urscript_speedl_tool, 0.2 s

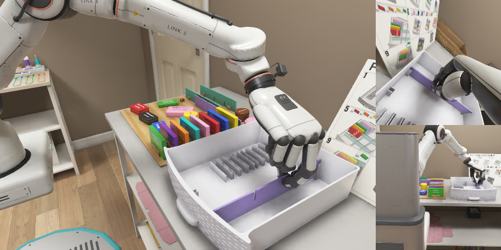R 200 344 415, -2 100 -9, 51 -7 -85, 0, tips 22 56 177, 33 76 178, 9 75 178, -15 61 80, -31 59 72. Base. Camera 406, -2 45 89, 100 5 0

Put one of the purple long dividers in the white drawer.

speedl(in_tool([0.003, -0.003, 0.042, 0.00, 0.00, 0.00]), a=5)
rq_move(255)
set_thumb([0.000, 0.000, 0.000])
set_index([0.000, 0.000, 0.000])
set_middle([0.000, 0.000, 0.000])
set_ring([0.000, 0.000, 0.000])
set_little([0.000, 0.000, 0.000])
set_base([0.000, 0.000, 0.00])
